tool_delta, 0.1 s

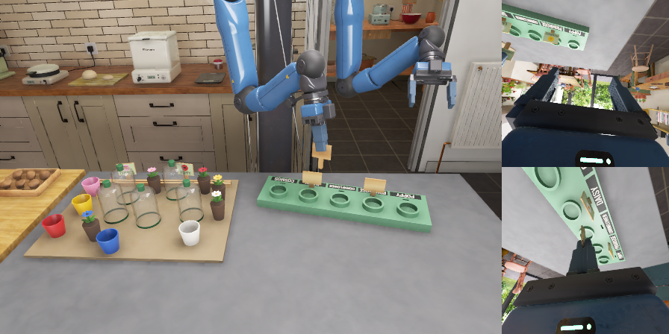R 181 426 843, 14 95 -27, 58 14 80, 2. L 513 346 947, -18 67 -72, 97 0 -24, 94. Base. Camera 1487, -2 50 87, 100 4 0

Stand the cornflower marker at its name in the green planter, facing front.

R472521530488502480499 L500500500 B500500500
